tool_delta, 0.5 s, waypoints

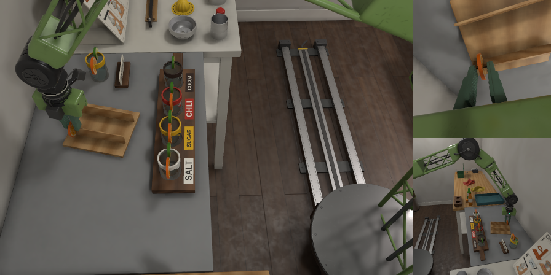R -344 837 598, 0 100 1, 98 0 -20, 20. Base. Camera 881, 1 83 56, 100 -1 0

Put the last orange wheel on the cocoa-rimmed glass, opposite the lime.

R500500501500500500480 B500500500
